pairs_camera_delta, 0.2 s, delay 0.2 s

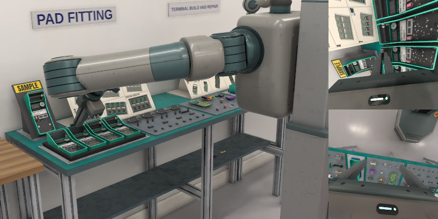R 382 -209 1862, 1 96 29, -72 22 -66, 128. L -324 48 1554, -43 60 68, 53 77 -35, 8. Base. Camera 572, -1 -95 -30

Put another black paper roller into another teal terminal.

R: position x=+0 y=+0 z=+0 rotation rx=+0.0 ry=+0.0 rz=+0.0 | L: position x=+1 y=+13 z=+5 grip=-3 | base forward=+0 left=+0 turn_left=+0.0
